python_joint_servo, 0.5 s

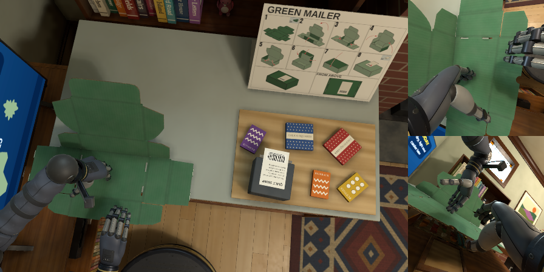R joints 16 -6 -88 85 -76 -92 89, 392 142 183, 82 -5 -57, 56 -3 82, 62, tips 15 8 124, 21 85 125, 4 85 125, -12 86 122, -27 88 109. L joints 44 39 -45 100 58 -101 -5, 479 236 205, -36 39 -85, -58 61 53, 96, tips 15 12 123, 21 -104 124, 4 -102 126, -12 -107 122, -27 -101 104. Torso joints 651. Base. Camera 431 -125 1214, 24 3 -97, 12 -99 0
right.servo_j([0.284, -0.109, -1.545, 1.478, -1.332, -1.610, 1.545])
right.gripper.move(0.062)
right.move_thumb(0.015, 0.008, 0.124)
right.move_index(0.021, 0.085, 0.125)
right.move_middle(0.004, 0.085, 0.125)
right.move_ring(-0.012, 0.086, 0.122)
right.move_little(-0.027, 0.088, 0.109)
left.servo_j([0.776, 0.688, -0.784, 1.737, 1.011, -1.754, -0.085])
left.gripper.move(0.096)
left.move_thumb(0.015, 0.012, 0.123)
left.move_index(0.021, -0.104, 0.124)
left.move_middle(0.004, -0.102, 0.126)
left.move_ring(-0.012, -0.107, 0.122)
left.move_little(-0.027, -0.101, 0.104)
torso.move(0.651)
base.move(0.000, 0.000, 0.000)

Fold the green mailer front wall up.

right.servo_j([0.295, -0.108, -1.531, 1.469, -1.314, -1.592, 1.551])
right.move_thumb(0.015, 0.009, 0.124)
right.move_index(0.021, 0.086, 0.125)
right.move_middle(0.005, 0.085, 0.125)
right.move_ring(-0.012, 0.087, 0.122)
left.servo_j([0.778, 0.677, -0.805, 1.709, 1.001, -1.766, -0.092])
left.move_thumb(0.015, 0.011, 0.124)
left.move_index(0.022, -0.108, 0.123)
left.move_middle(0.003, -0.117, 0.124)
left.move_little(-0.028, -0.104, 0.102)
